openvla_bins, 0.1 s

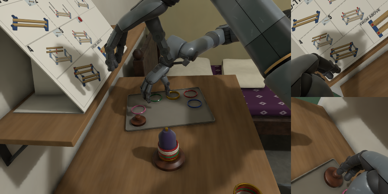R 53 -5 958, 11 85 52, -91 29 -29, 77, tips 16 0 124, 28 93 125, 6 93 125, -17 93 121. L -9 -84 489, 11 84 53, 98 -1 -20, 96, tips 17 13 122, 29 -106 123, 6 -107 125, -18 -107 121. Camera 617, -11 -84 -53

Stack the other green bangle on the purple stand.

127 124 147 128 128 128 204 128 128 128 128 128 128 128 128 128 128 128 128 128 128 128 128 128 128 255 128 128 128 128 128 128 128 128 128 128 128 128
